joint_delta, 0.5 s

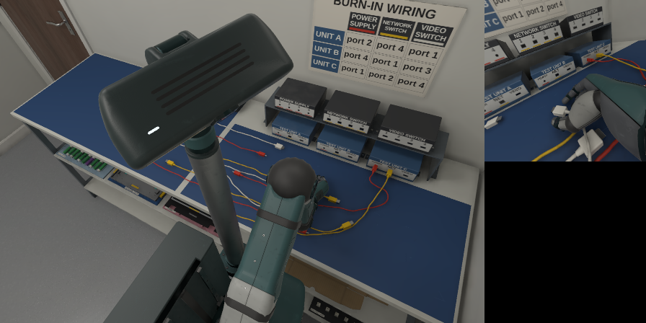R joints -93 48 121 -55 71, -5 592 877, -60 62 -51, 72 69 0, 21, tips 15 21 124, 15 73 125, 6 43 74. Torso joints 632. Base. Camera 170 -43 1819, -37 50 -78, 87 49 -10

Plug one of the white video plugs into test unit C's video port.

R497514488497501493t500505500i500496500m500500500 B500500500
